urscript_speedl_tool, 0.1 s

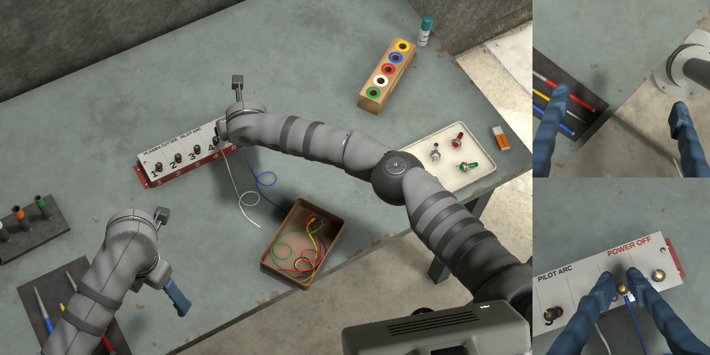R -82 1563 990, -15 85 51, 96 0 30, 15. L -220 1435 544, 2 100 3, 87 0 -50, 124. Camera 1624, 0 88 48, 100 0 0

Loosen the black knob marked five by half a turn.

speedl(in_tool([-0.009, -0.005, -0.006, 0.69, 0.00, -1.12]), a=5) # right
rq_move(255) # right
speedl(in_tool([0.001, 0.000, 0.000, 0.00, 0.00, 0.00]), a=5) # left
rq_move(0) # left
